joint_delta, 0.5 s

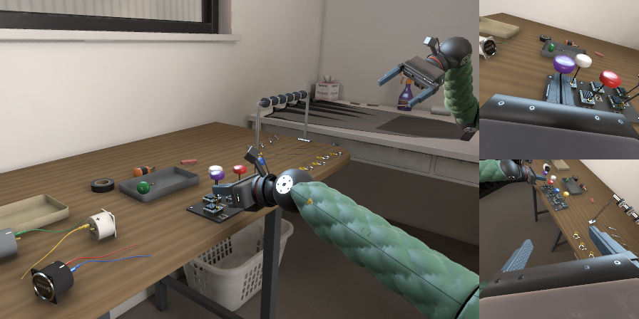R joints 47 44 -42 141 -132 72 6, 622 -57 270, 61 59 -54, 80 -47 38, 110. L joints 25 50 -28 99 21 -28 -145, 922 430 73, 95 -16 -25, -17 -99 0, 2. Torso joints 620. Camera 495 1113 414, 45 -83 -31, -87 -49 2

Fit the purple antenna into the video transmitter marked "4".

R500499500499500500500500 L495496499493493509502498
